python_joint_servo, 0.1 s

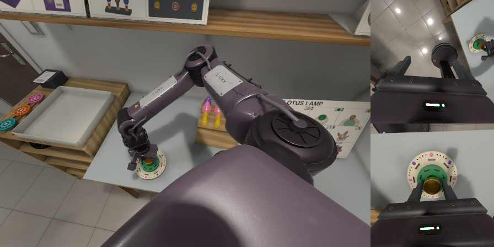R joints 84 30 -114 100 -64 -10 30, 418 -117 66, 0 -1 -100, 77 63 0, 51. L joints -19 137 34 113 -76 43 141, 428 280 422, 0 0 -100, 0 -100 0, 110. Torso joints 814. Base. Head -45 54. Camera 108 -51 716, 42 -42 -81, -71 -71 0
right.servo_j([1.464, 0.529, -1.997, 1.751, -1.116, -0.179, 0.518])
right.gripper.move(0.051)
left.servo_j([-0.328, 2.398, 0.595, 1.964, -1.318, 0.745, 2.453])
left.gripper.move(0.110)
torso.move(0.814)
base.move(0.000, 0.000, 0.000)
head.move(-0.786, 0.934)

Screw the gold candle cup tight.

right.servo_j([1.482, 0.522, -2.017, 1.755, -1.103, -0.168, 0.487])
right.gripper.move(0.035)
left.servo_j([-0.327, 2.399, 0.595, 1.963, -1.319, 0.746, 2.453])
head.move(-0.785, 0.934)
